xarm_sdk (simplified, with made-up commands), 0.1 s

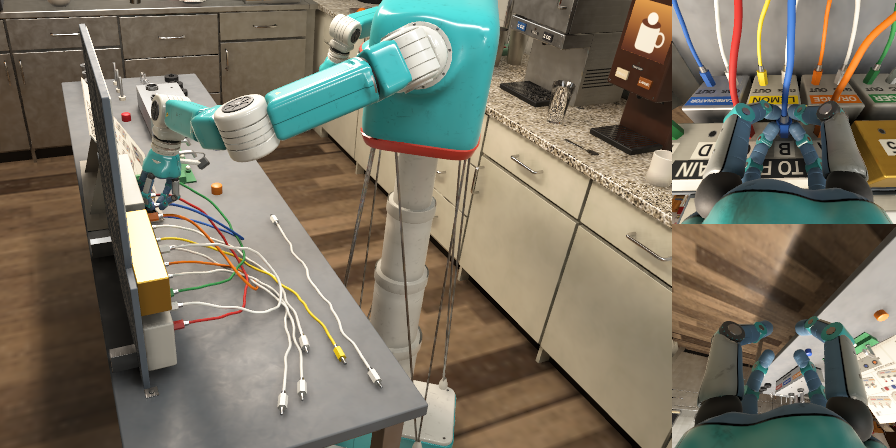R 306 -331 244, 22 -10 -97, 92 35 17, 38, tips 0 -25 123, 26 0 123, 0 26 123, -26 0 123. L 547 303 184, 19 15 -97, -97 19 -16, 18, tips 0 15 121, 13 0 120, 0 -17 122, -18 0 122. Base. Camera -42 1386 881, 14 -84 -52, -98 -21 6
right.set_servo_cartesian([306.3, -331.3, 243.6, 170.2, 9.8, 109.1])
right.set_gripper_position(253)
right.move_thumb(0.0, -25.3, 123.2)
right.move_index(25.6, 0.0, 123.3)
right.move_middle(0.0, 25.6, 123.2)
right.move_ring(-25.5, 0.0, 123.0)
left.set_servo_cartesian([547.2, 302.8, 184.3, -170.8, 10.1, -99.3])
left.set_gripper_position(122)
left.move_thumb(0.0, 15.1, 120.7)
left.move_index(13.3, 0.0, 120.5)
left.move_middle(0.0, -16.5, 122.1)
left.move_ring(-17.6, 0.0, 122.3)
base.move(0.0, 0.0, 0.0)

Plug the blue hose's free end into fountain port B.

right.set_servo_cartesian([305.7, -331.4, 243.8, 170.1, 9.8, 109.1])
right.set_gripper_position(252)
right.move_thumb(0.0, -25.8, 123.3)
right.move_index(25.8, 0.0, 123.4)
right.move_middle(0.0, 26.0, 123.6)
right.move_ring(-25.4, 0.0, 123.1)
left.set_servo_cartesian([546.3, 303.2, 186.1, -170.7, 10.3, -99.2])
left.set_gripper_position(273)
left.move_thumb(0.0, 27.0, 123.5)
left.move_index(27.8, 0.0, 123.2)
left.move_middle(0.0, -27.8, 123.2)
left.move_ring(-27.2, 0.0, 123.4)
base.move(-0.3, 0.0, 0.0)
